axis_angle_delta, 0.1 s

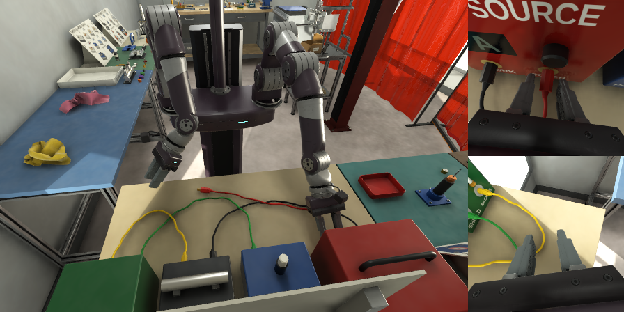R 380 -264 997, 30 -61 -73, -89 -45 1, 36. L 605 268 925, 67 14 -73, 1 -98 -18, 36. Base. Camera 881 -59 1538, -73 9 -68, 13 99 0

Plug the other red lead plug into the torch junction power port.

right position: -0.4 3.4 -0.4; rotation: 0.00 0.01 -1.00 5.5
left position: -2.6 0.8 1.9; rotation: -0.18 -0.13 0.98 3.1
base: 0.0 0.0 0.0
